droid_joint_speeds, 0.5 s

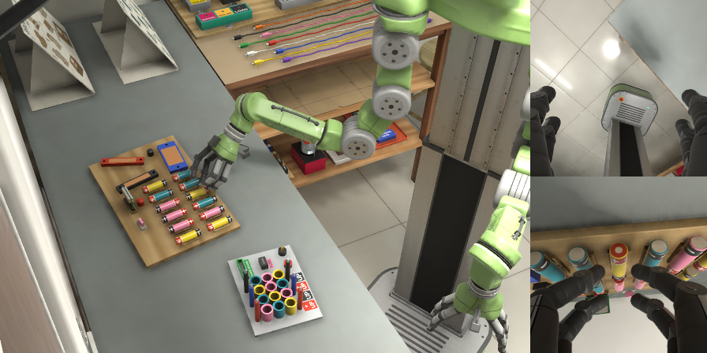R joints 60 -4 16 98 58 -92 -98, 435 -555 62, 68 -18 -71, 34 94 9, 26, tips 18 -21 147, 18 21 147, -18 21 147, -18 -21 147. L joints 11 -15 88 44 112 157 -150, 491 273 160, 0 0 -100, 31 -95 0, 126, tips 18 74 147, 18 -74 147, -18 -74 147, -18 74 147. Torso joints 814. Base. Camera 1392 463 1415, -55 -46 -70, -63 78 -1

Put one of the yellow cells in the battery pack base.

[-0.01, 0.01, -0.06, -0.06, -0.05, 0.14, -0.11, 0.87, 0.000, 0.012, 0.000, 0.000, -0.011, -0.001, 0.000, -0.011, -0.001, 0.000, 0.011, -0.001, 0.00, 0.01, 0.00, 0.00, 0.00, 0.00, 0.00, 0.00, 0.000, 0.000, 0.000, 0.000, 0.000, 0.000, 0.000, 0.000, 0.000, 0.000, 0.000, 0.000, 0.000, 0.000, 0.000, 0.000]
